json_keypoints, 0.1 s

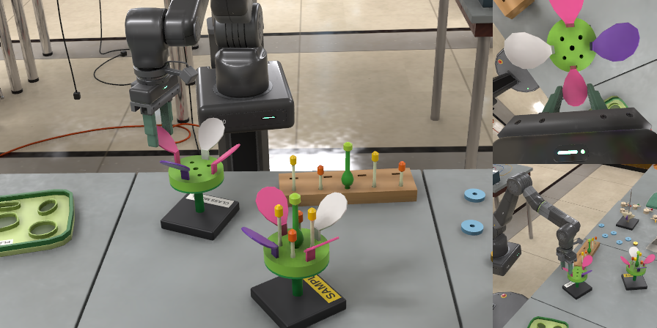R 613 -204 188, 1 0 -100, 87 -50 1, 47. Camera 1963 -106 878, -87 5 -50, 9 99 -6
{"arm": {"points": [611.0, -203.7, 308.5, 583.6, -187.4, 188.1, 641.6, -220.6, 188.9]}}

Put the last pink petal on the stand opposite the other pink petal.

{"arm": {"points": [611.3, -203.5, 302.6, 584.6, -187.5, 182.3, 640.9, -219.7, 182.9]}}
